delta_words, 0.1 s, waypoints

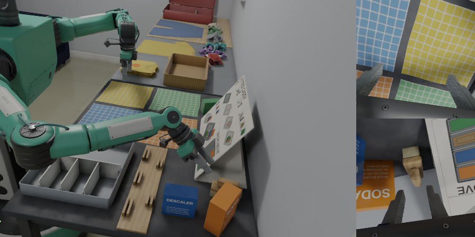R 166 605 685, 72 66 -20, 27 0 96, 37. L -187 558 1241, 0 100 0, 4 0 100, 110. Base. Camera 1523, 6 53 84, 99 -11 0

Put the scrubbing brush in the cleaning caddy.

R right 5 down 5 near 1 cw 1 tipleft 1 close 1 L right 0 B500500500
